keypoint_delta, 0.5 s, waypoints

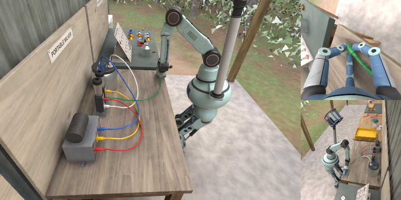R 152 773 1332, 2 71 70, -1 70 -71, 18, tips 0 -19 147, 15 3 146, -15 3 145. Base. Camera 1607, 5 63 78, 100 -8 0

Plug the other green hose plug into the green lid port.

R500475503500513485501487511t500510496i485496492m515496492
